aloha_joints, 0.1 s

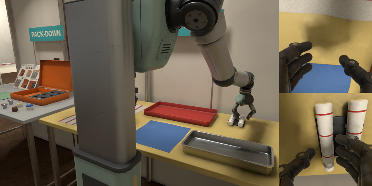R joints 43 5 7 42 1 -78 -101, 712 -325 847, 13 0 -99, -2 100 0, 36, tips 0 -27 145, 23 26 146, 0 26 146, -23 26 146. L joints 79 53 -111 120 -67 -20 -26, 379 251 900, 0 0 -100, 100 -1 0, 48, tips 0 34 145, 23 -32 146, 0 -32 146, -23 -32 146. Torso joints 860. Base. Camera -556 -424 1281, 81 53 -24, 54 -84 -2
[1.385, 0.932, -1.937, 2.102, -1.172, -0.353, -0.461, 0.38, 0.000, 0.034, 0.145, 0.023, -0.032, 0.146, 0.000, -0.032, 0.146, -0.023, -0.032, 0.146, 0.749, 0.088, 0.130, 0.728, 0.020, -1.353, -1.763, 0.29, 0.000, -0.027, 0.145, 0.023, 0.026, 0.146, 0.000, 0.026, 0.146, -0.023, 0.026, 0.146, 0.860, 0.000, 0.000, 0.000]

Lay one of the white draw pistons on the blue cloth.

[1.385, 0.933, -1.937, 2.102, -1.172, -0.353, -0.461, 0.38, 0.000, 0.034, 0.145, 0.023, -0.032, 0.146, 0.000, -0.032, 0.146, -0.023, -0.032, 0.146, 0.768, 0.092, 0.130, 0.644, 0.012, -1.285, -1.758, 0.29, 0.000, -0.027, 0.145, 0.023, 0.026, 0.146, 0.000, 0.026, 0.146, -0.023, 0.026, 0.146, 0.860, 0.000, 0.000, 0.000]
